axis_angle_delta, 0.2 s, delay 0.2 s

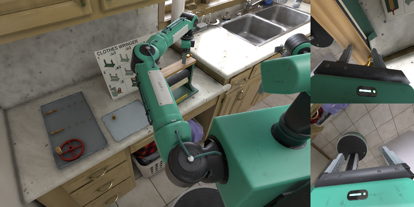R 364 -251 279, 0 0 -100, 0 -100 0, 110. L 727 40 241, -1 0 -100, 96 -30 -1, 56. Base. Camera -145 379 856, 67 -13 -73, -20 -98 0

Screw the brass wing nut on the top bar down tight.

right position: 0.0 -0.1 0.0
left position: 0.5 -4.2 -0.1; rotation: 0.72 -0.50 0.49 0.3; gripper: 5.6
base: 0.0 0.0 0.0
